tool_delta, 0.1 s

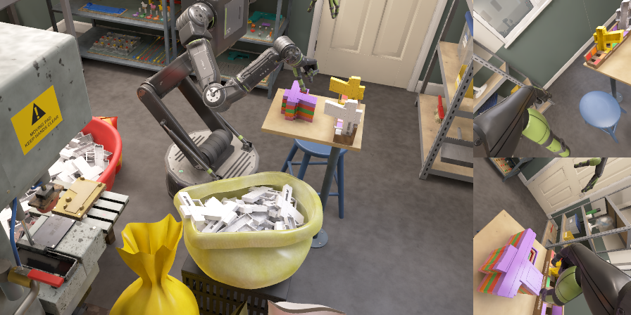R 310 824 1420, 39 91 -16, 48 -5 88, 36, tips 15 12 125, 15 82 126, 6 43 74, -10 40 66, -21 39 60. L 415 713 1863, 0 100 0, -88 0 48, 96, tips 15 12 123, 21 -106 124, 4 -106 125, -13 -107 122, -28 -104 102. Base. Camera 975, 3 65 76, 100 -4 0

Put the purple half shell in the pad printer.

R507498504507494499499t501500500m500500500r500500500l500501499 L500500500500500500500 B500500500
